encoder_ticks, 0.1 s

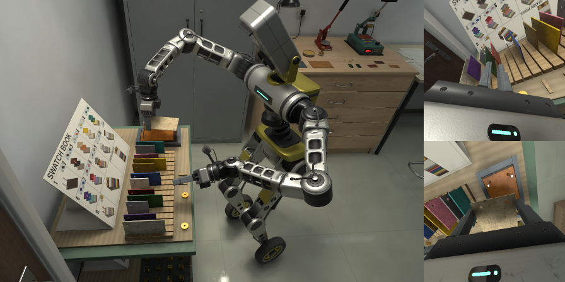R joints 117 35 -124 81 -65 77 -112, 519 -222 141, 1 0 -100, -52 -85 0, 89. L joints 81 54 -103 118 -7 -44 51, 550 136 125, 90 -34 -28, -43 -60 -67, 14. Torso joints 395. Base. Camera 801 786 915, -39 -65 -65, -88 47 5
3380,2443,641,2972,1304,2926,779,89,2974,2665,871,3396,1970,1543,2626,14,395,0,0,2048

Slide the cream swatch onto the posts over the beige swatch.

3371,2487,636,3003,1282,2918,703,75,3010,2708,871,3323,2154,1651,2673,14,398,0,0,2048
